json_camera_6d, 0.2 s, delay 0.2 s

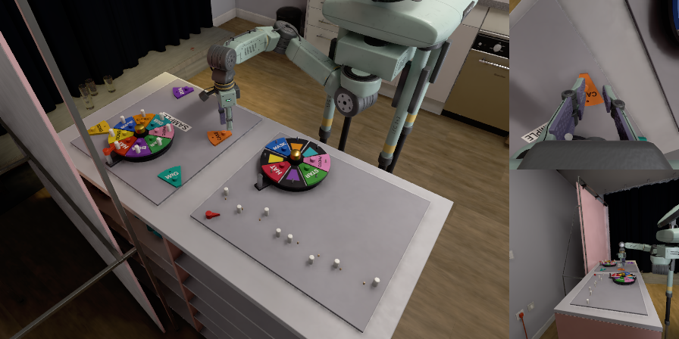R -94 -167 1227, 2 69 72, 31 68 -66, 30. Base. Camera 855, -1 -69 -72
{"arm": {"position": [-0.094, -0.167, 1.227], "rotation": [0.950, -0.238, 0.205, 0.313, 0.679, -0.664], "gripper": 0.030}, "base": [0.000, 0.000, 0.000]}

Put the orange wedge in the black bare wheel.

{"arm": {"position": [-0.114, -0.164, 1.251], "rotation": [0.914, -0.299, 0.272, 0.404, 0.660, -0.633], "gripper": 0.030}, "base": [0.000, 0.000, 0.000]}
